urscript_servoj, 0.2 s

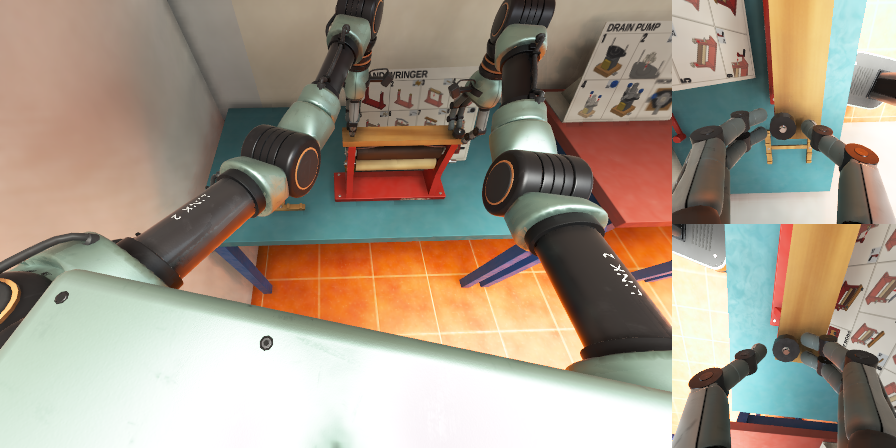R joints 70 -3 40 -1 -110 -22, 691 -209 257, -1 0 -100, 91 41 -1, 37, tips 0 -28 146, 12 26 146, -12 26 146. L joints 68 -17 43 -6 -112 21, 665 73 258, -1 -1 -100, -99 -15 1, 37, tips 0 28 146, 12 -26 147, -12 -26 147. Torso joints 749. Base. Camera 121 12 692, 48 9 -87, 19 -98 0
servoj([1.2153, -0.0518, 0.7047, -0.0225, -1.9232, -0.3805]) # right
rq_move(180) # right
set_thumb([0.000, -0.028, 0.146]) # right
set_index([0.012, 0.026, 0.146]) # right
set_middle([-0.012, 0.026, 0.146]) # right
servoj([1.1782, -0.2895, 0.7521, -0.1107, -1.9462, 0.3738]) # left
rq_move(180) # left
set_thumb([0.000, 0.028, 0.146]) # left
set_index([0.012, -0.026, 0.147]) # left
set_middle([-0.012, -0.026, 0.147]) # left
set_torso([0.749])
set_base([0.000, 0.000, 0.0000])

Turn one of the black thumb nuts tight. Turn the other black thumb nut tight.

servoj([1.2220, -0.0535, 0.6901, -0.0255, -1.9149, -0.8581]) # right
rq_move(179) # right
set_thumb([0.000, -0.028, 0.145]) # right
servoj([1.1736, -0.2893, 0.7606, -0.1124, -1.9441, 0.8508]) # left
rq_move(179) # left
set_middle([-0.012, -0.027, 0.147]) # left
set_base([0.000, 0.000, -0.0002])
